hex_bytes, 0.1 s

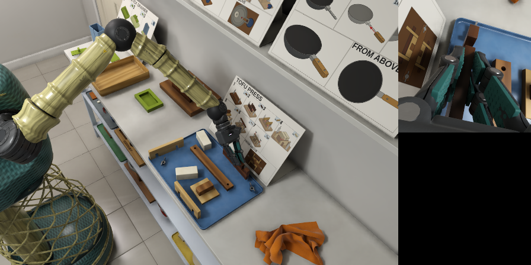R 160 1108 865, 39 69 -61, -84 0 -54, 14. Base. Camera 1187, 0 73 68, 100 1 0

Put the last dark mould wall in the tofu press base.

7F582E73A7777948A7FFF800800800
